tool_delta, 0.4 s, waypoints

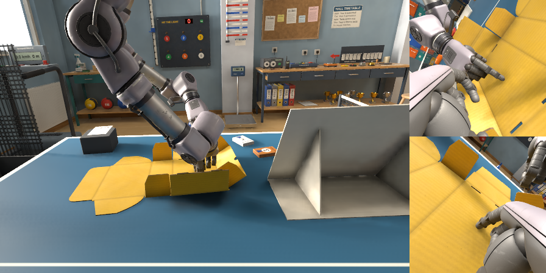R -29 388 680, -1 100 1, -10 -1 99, 72, tips 15 -14 122, 26 104 125, 5 43 74, -11 40 66, -27 38 59. L -21 313 844, 34 94 -3, -8 6 99, 27, tips 16 -17 108, 23 -75 110, 5 -43 74, -11 -41 66, -27 -38 59. Base. Camera 401, -1 35 94, 100 4 0

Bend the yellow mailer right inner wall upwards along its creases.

R501498509501499500484t500505501i499487503m500500499r500500500l500499500 L505567465504517498501t500500500i500500500m500500500r500500500l500500500 B500500500
